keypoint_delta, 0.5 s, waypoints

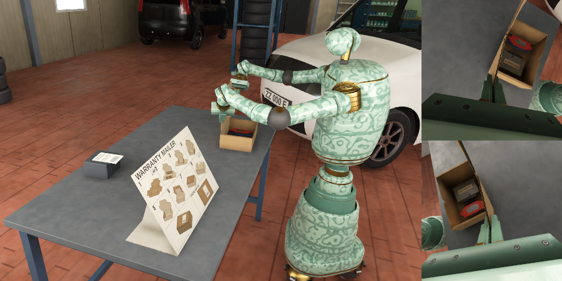R 166 588 1840, -27 82 -50, -88 1 48, 2. L 80 589 1498, 1 82 57, 100 0 -1, 2. Base. Camera 1571, 2 43 90, 100 -4 0

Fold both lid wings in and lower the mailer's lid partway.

R533501474455500526470499531 L541501507449499498460499487 B500500500
